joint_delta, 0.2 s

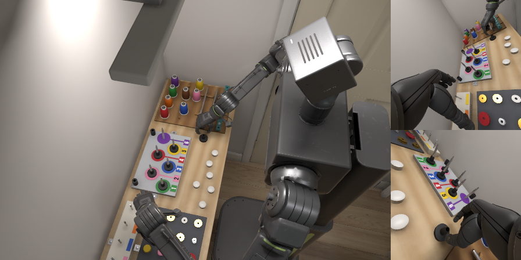R joints 0 64 -48 118 12 -38 48, 358 -242 55, 0 0 -100, 94 35 0, 18, tips 13 19 104, 13 60 105, 5 37 63, -9 34 55, -18 33 50. L joints 18 47 -26 115 63 -69 -19, 452 188 196, 0 0 -100, -57 82 0, 81, tips 13 10 103, 18 -89 104, 3 -89 105, -11 -90 102, -24 -88 86. Torso joints 819. Base. Camera 236 504 1201, 12 -54 -83, -98 -21 0

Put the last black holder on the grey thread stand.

R505475486458486521496498t500503500i500497500m500500501r500500500l500500500 L500500500499500501499500 B500500500
